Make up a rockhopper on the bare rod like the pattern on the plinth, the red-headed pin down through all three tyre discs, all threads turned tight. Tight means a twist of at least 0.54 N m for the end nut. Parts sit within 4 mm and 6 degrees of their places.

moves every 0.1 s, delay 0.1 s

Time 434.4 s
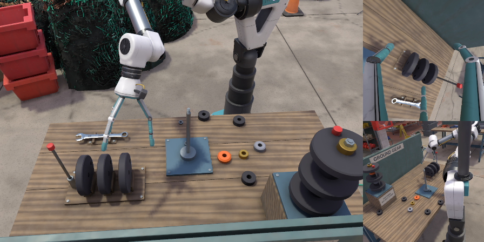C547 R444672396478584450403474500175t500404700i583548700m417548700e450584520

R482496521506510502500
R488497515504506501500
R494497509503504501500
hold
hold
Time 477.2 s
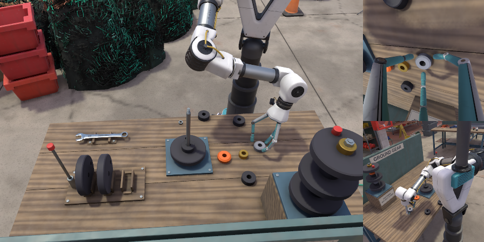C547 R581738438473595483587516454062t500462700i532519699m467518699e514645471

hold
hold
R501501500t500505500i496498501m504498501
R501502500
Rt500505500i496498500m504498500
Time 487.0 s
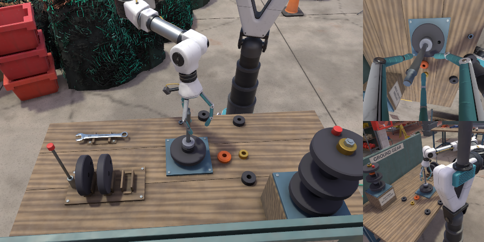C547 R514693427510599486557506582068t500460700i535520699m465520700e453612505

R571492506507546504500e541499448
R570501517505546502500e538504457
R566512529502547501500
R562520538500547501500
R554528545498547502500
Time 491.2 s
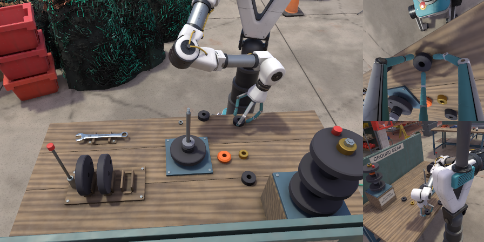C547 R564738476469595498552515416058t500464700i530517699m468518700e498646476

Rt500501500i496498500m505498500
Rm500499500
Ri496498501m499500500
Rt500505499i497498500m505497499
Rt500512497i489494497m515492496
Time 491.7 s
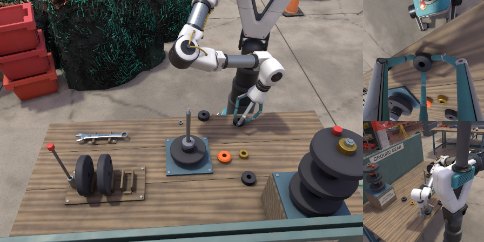C547 R564739476469595498552515416053t500465700i526515699m470517700e498646476

Rt500519495i481489494m524487493
Rt500520495i479488493m525486492
R501499501t500518496
R501497501i479487493m523485493
R500493500500501500500
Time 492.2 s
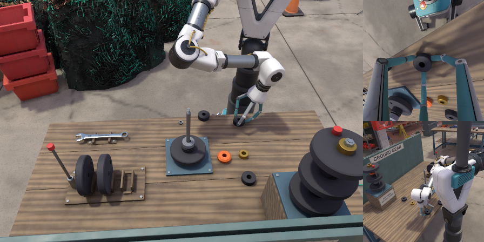C547 R564739476469595498552516416049t500468699i525515699m473517699e498646476

R497484497500505500500
R493475493500511500500
R486465487500519500500
R479458482500527500500e475473502
R472453477500536501500e470458501
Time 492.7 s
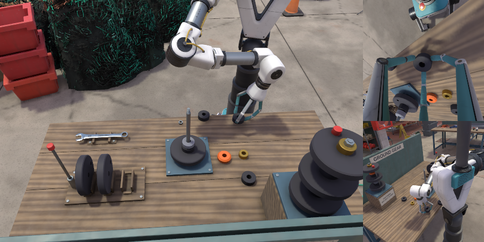C547 R560730473469595503539515409048t500468699i525514699m473516699e492641477

R468450473500542501500e466454504
R466449471500545501500e464460510
R465449471501546500500e463468516
R465448472501546500500e465471518
R465447473500547500500i478488493e468472519
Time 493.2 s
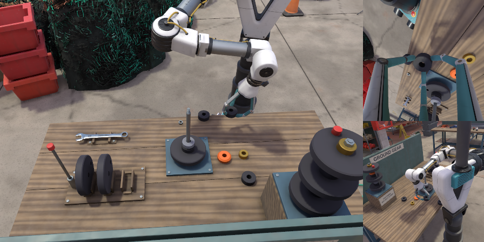C547 R548711464475595519484516402048t500468699i525514699m473516699e480626479

R467446474500547501500e469471520
R467445475500547501500
R467444476500546501500
R467444476500546500500
R467445477500546500500
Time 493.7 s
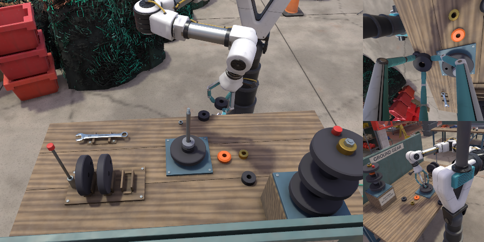C547 R532685452496595531420516442048t500468699i525515699m473516699e465611490

R466447477500547500500
R464453475500547501500
R461461473500547501500e483481522
R458474470500546500500e485486521
R455484469500544500500
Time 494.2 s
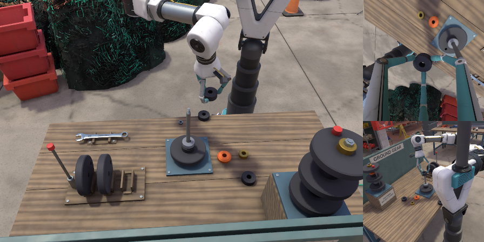C547 R519666442515595527401516501048t500468699i524515699m473516699e458604498

R457493471500540500500
R463499475500534501500
R473501481500525501500
R483501487500516501500
R492500494
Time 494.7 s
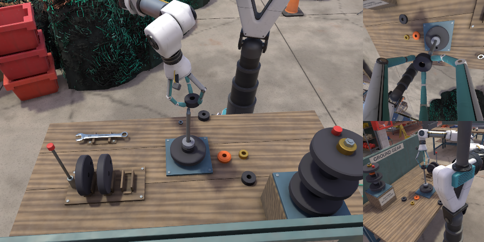C547 R502663428528595515419516557048t500469699i524515699m473516699e453602505

R498499498499503501500
hold
hold
R502498501500500500500
Ri478486492m522486493
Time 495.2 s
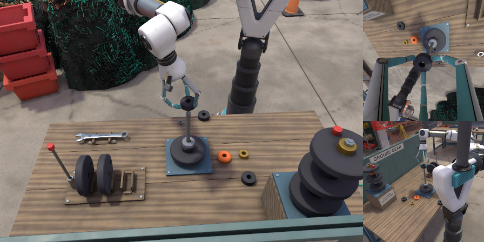C547 R500663427528595513422515560048t500468699i524515699m473516699e453602505

R501500501
R502503501
R502507501
R502510500
R501514500
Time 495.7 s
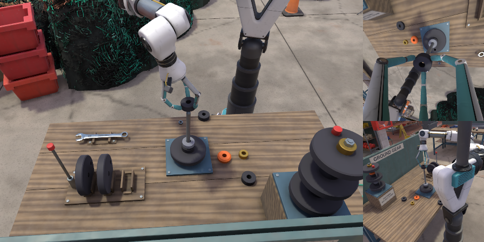C547 R500665427529595513422516560048t500468699i525514699m473516699e453603505

R501518500
R501527501
R502536501
R501546501e499519501
R502552501e500521500
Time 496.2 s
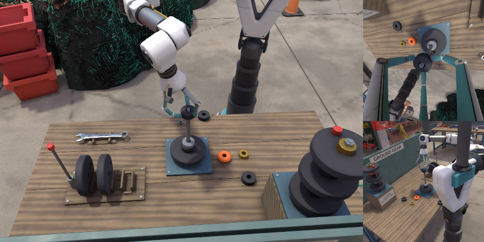C547 R500679426529595513422515560049t500468699i525514699m473517699e452609505

R501554501e501523499
R502554501e502524499
R502553501e503524499
R502550501e504523498
R501541501e504518497
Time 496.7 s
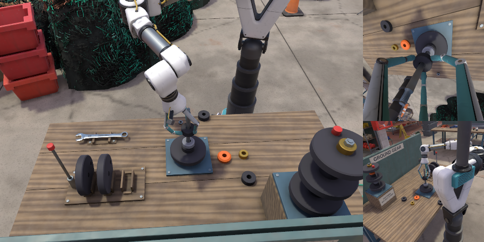C547 R500703426529595513422515560049t500468699i525514699m472517699e454618504

R501531501e503515499
R501519501
R501510501t500517497i477488492m522485494
R501504501
hold
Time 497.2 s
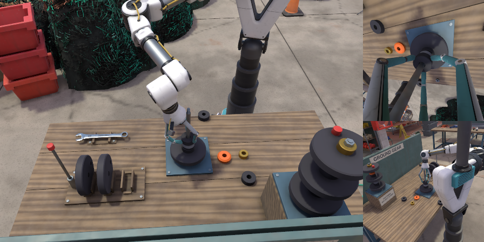C547 R500712427529595513422516560049t500468699i525514699m472517699e454622504

hold
Rt500517496i479487493m524486493
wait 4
R501498501
hold
hold
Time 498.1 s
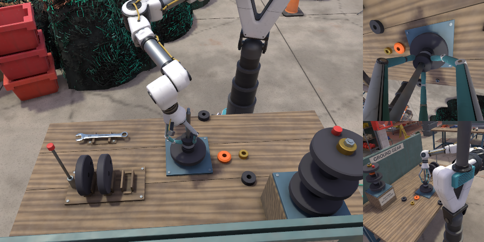C547 R500712427529595513422516560049t500467699i524514698m472516699e454623504

R502498501t500509498i489494497m512493497
R502497501t500499500i500500501m500500501
Ri501500500m499500500
R501496500t500498500i501501500m499501500
Rt500498500i501501499m499501499
Rt500498500i502501500m498501500
Rt500494500i507504500m495502500
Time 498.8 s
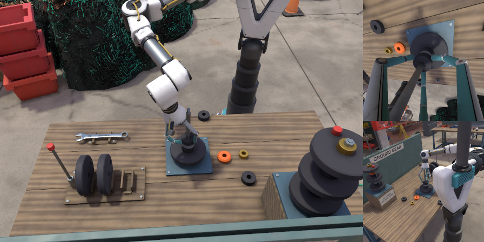C547 R500711427529595513422516560055t500465699i526516699m469518700e454622504

Rt500496500i508504500m496502500
Ri506503500
hold
R501496501
R501492501i501500501
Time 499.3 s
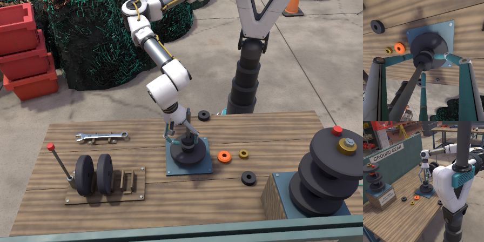C547 R500711427529595513422516560067t500460699i534520699m465520700e454622504

R496487500499499501500
R490483498498498503500t500502500i498499500m503499500
R479480494495495506500t500505500i495498500m504497500
R469479491493493508500i495498500m504497500
R456481487490490511500t500501500i499499500m501499500
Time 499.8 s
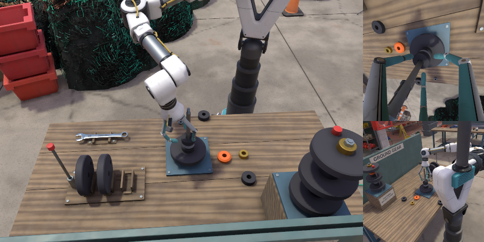C547 R495706425524596510419514557061t500463699i532519699m468519700e453619506

R447484485489488514500t500505499i493496498m508496498e493488509
R439487482487486516500t500502500i499499500m502499500e492489511
R436488481487485518500t500506500i493496499m507496499e492491513
R435490481486485518500t500499501i502501501m498501501e491497516
R434490482486485518500e491499516
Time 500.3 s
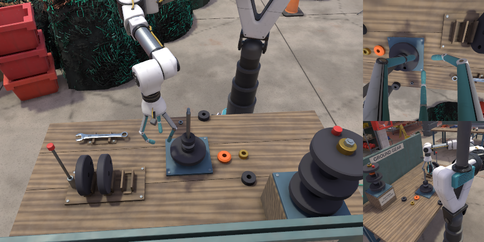C547 R472700418505600497409506541051t500468699i527516699m473516699e450615509

R434491482486485518500e491500517
R434491482486485518500m498501500e491500518
R435491482486485517500
R438491483486486516500
R446492486488487514500
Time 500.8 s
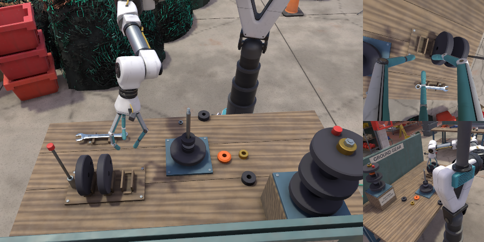C547 R441697408483595476403487520054t500466700i529517699m471517699e446614517

R455494489490490512500
R469495492492493509500
R480496494494495506500
R491497497
R497498499499499502500
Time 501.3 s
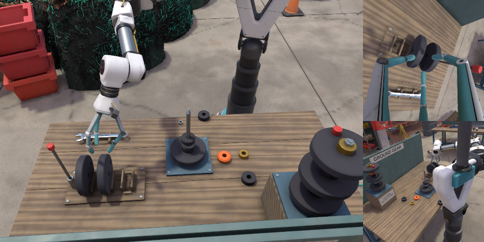C547 R421694401472587459404473508054t500466700i529517699m471517699e444617523

hold
hold
hold
R502502499
R502506497
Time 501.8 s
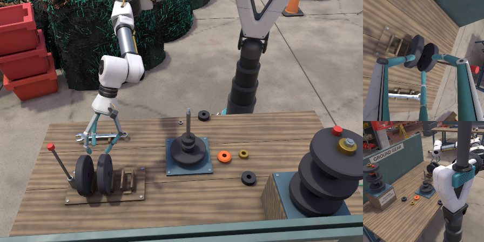C547 R420694401472586459404472508054t500466700i529517699m471517699e444617522

R502515493e505505490
R502521489499500500500e507509486
R502526487e509512483
R502527487e510514482
R502525489
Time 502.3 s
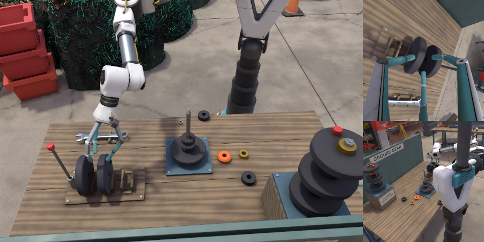C547 R421704396472586458404472508054t500466700i529517699m471517699e447620517

R502520491
R502513494
R502508497
hold
hold
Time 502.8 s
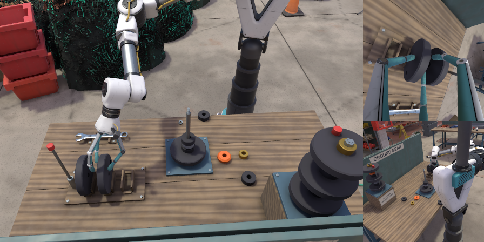C547 R421710393472586458404472508054t500466700i529517699m471517699e449623513

hold
Rt500503500i498499500m502499500
Rt500505500i496498500m504498500
Rt500505500
Rt500505500i496498500m504498500
Rt500499500i496497500m504498500
Rm504498500
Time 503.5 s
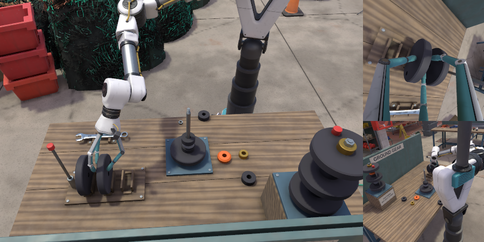C547 R421710393472586458404472508045t500471700i525515699m474515699e449624513

Rt500498500i496498500m504498500
Ri496498500m504498500
Ri496498500m504498500
Ri496498500m504498500
Ri496498500m504498500
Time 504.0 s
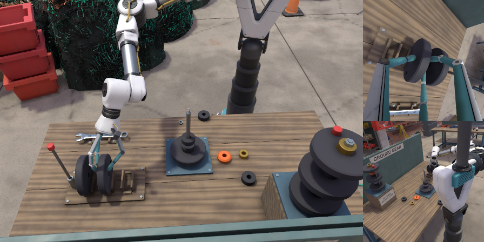C547 R421710393472586458404472508036t500469700i518511699m481511699e449624513

Ri496498500m504498500
Ri496498500m504497500
Ri496498500m504497500
Ri496497500m504497500
Ri496497500m504497500
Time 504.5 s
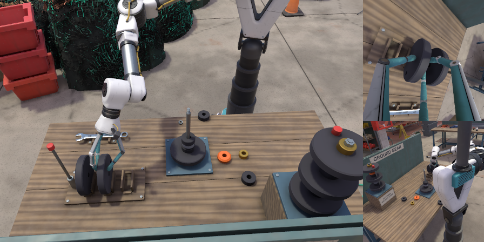C547 R421710393472586458404472508027t500469700i512508700m487508700e449624513

Ri496497500m504497500
Ri496497500m505497500
Ri495496500m505497500
Ri495496499m506496499
Ri494496499m506496499
Ri494496499m506495499
